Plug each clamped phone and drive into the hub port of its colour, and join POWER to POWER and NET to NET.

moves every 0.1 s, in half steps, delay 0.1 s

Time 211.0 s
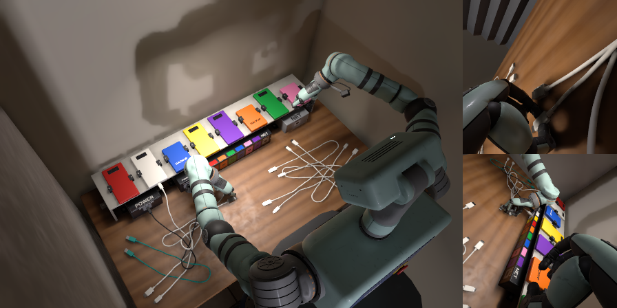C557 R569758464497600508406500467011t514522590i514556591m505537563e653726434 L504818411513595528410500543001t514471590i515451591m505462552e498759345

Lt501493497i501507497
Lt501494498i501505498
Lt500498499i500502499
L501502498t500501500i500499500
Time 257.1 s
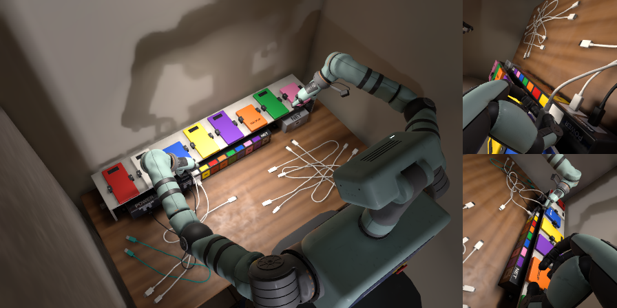C557 R569758464497600508406500467011t514522590i514556591m505537563e653726434 L468794419492597525408503460002t525469587i514446593m506462552e483754338

L517504482507472505500t495502501i500500499m500501504
Lt493502502i500502499m500500505
L501502498501498498500t493503502m500499506
Lt494502502m500500505
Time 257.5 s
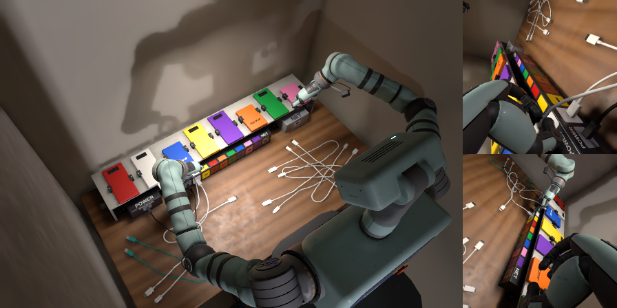C557 R569758464497600508406500467011t514522590i514556591m505537563e653726434 L471794415482595526417499444005t521472589i514445592m506463555e486763328

Lt495501501m500501505
Lt497496501i501505500
hold
L498500499i501505500
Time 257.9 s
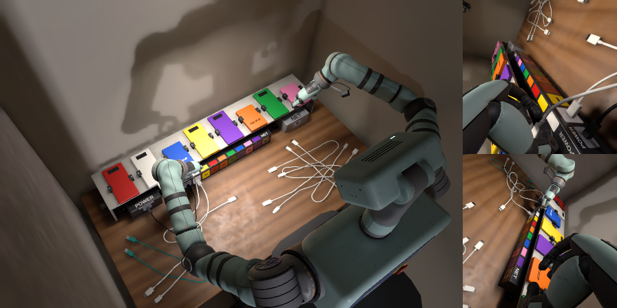C557 R569758464497600508406500467011t514522590i514556591m505537563e653726434 L471794416482595525418500443005t515473590i515447592m506464561e486763328

Lt500497500i500505500
Li500505500
Lt500503500i500503500
L501502498t500497498i501505497m500500499
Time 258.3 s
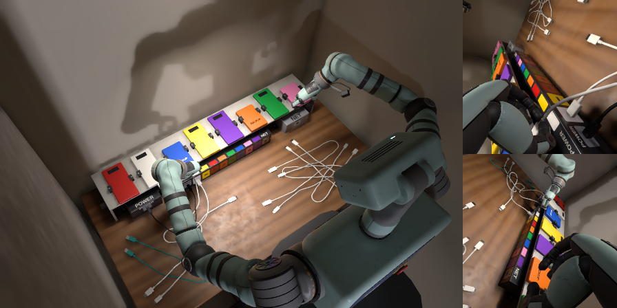C557 R569758464497600508406500467011t514522590i514556591m505537563e653726434 L471794416483595525417500444000t515469591i515453592m506464562e486763328

Lt501493496i502508495m500500497
L500502500
L498500503m500500497
L495498504t500493497m500500497
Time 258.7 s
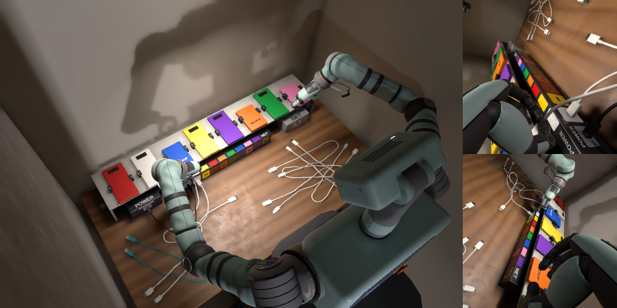C557 R569758464497600508406500467011t514522590i514556591m505537563e653726434 L471794416483595525417500444000t516469590i517456591m506464560e486762328

L494498505
L493500507t499491496i500508496m500500497
L492500509t499490495i500509494
L493500510t500488494i501511493m500500497
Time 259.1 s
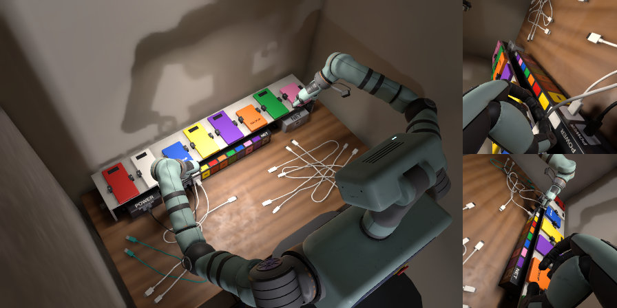C557 R569757464497600508406500467011t514522590i514556591m505537563e653726434 L470794416483595525417500444000t517469590i517456591m506464556e486762329

Lt500487493i501512492
Lt500486492i502513491m500499498
hold
hold
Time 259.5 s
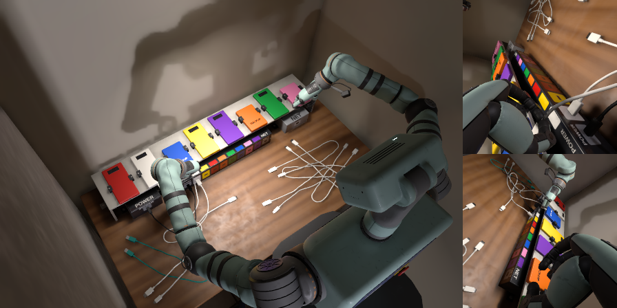C557 R570757463497600508406499467011t514522590i514556591m505537563e653727434 L470794416483595525417500444000t516468590i516456591m506463554e486762329

Li503513491
L494498505t500488494i502511493m500500501
L496498502t499497497i500502497m500501504
L498500499t499506500i499492500m500500505
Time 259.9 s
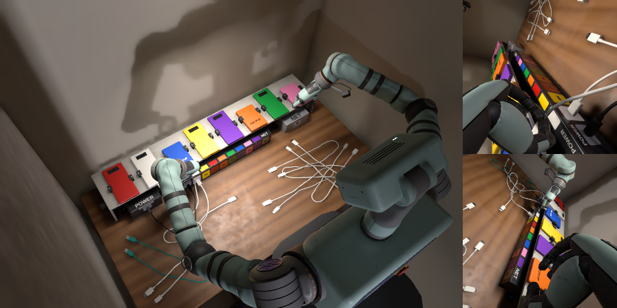C557 R569757463497600508406500467011t514522590i514556591m505537563e653726434 L470794416482595526417500444000t516468590i516455591m506463553e486762329

L499498497t498509501i498489500m500500505
L501496498t498509502i498489501m500500504
L502494497t499507501i499491501m500500505
L507484490500506500500t500502500i500498500
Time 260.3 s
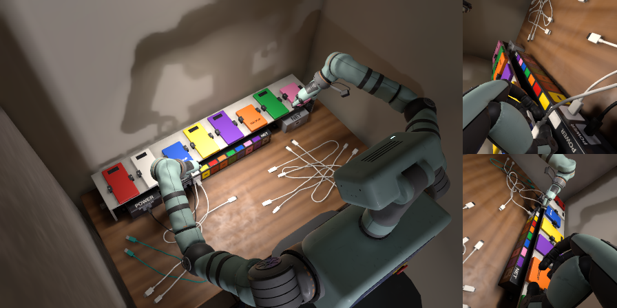C557 R569758464497600508406500467011t514522590i514556591m505537563e653726434 L470794416483595526417500444008t515475590i515446591m506463559e485762328

L514474483500516500500i500501500
L531468475500534500500t500499500
L552470470500548500500
L564494473500554500500e503500507
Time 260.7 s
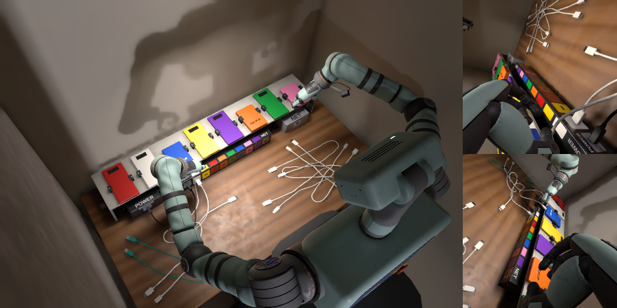C557 R569758464497600508406500467011t514522590i514556591m505537563e653726434 L474788413486595528410500456011t514477590i514444591m506463562e483761327

L570518480498558499500e513502516
L572528484498560499500e515502520
L573532485500560500500
L572532484500558500500
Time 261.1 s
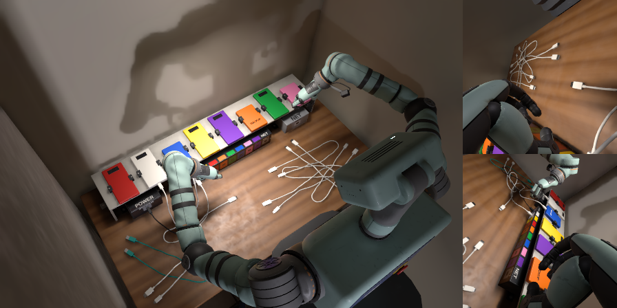C557 R569758464497600508406500467011t514522590i514556591m505537563e653726434 L490790408499595531400499498010t514477591i514444591m506463563e485762329

L567532483498558499500
L555532487498556499500
L540530491500550500500
L523524494500536500500
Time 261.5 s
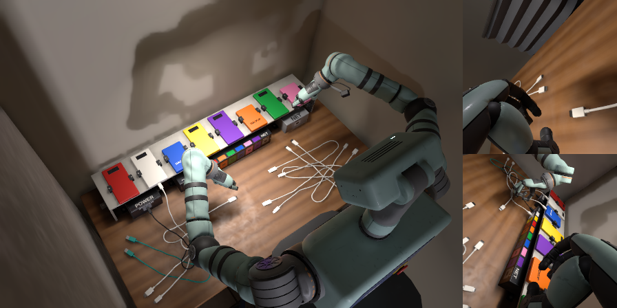C557 R569758464497600508406500467011t514522590i514556591m505537563e653727434 L504797405512595528409500541010t514477591i514444591m506463563e489761334

L509516497500520500500
L502508497500508500500
hold
L499500497500500500500
